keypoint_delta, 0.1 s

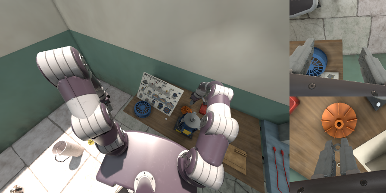R 435 759 456, 1 100 1, -89 1 -46, 14. L -274 617 345, 0 100 0, -72 0 69, 80. Base. Camera 914, 0 82 57, 100 0 0

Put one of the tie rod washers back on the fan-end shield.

R485455469493500496503499501 L500500499500500501500500501
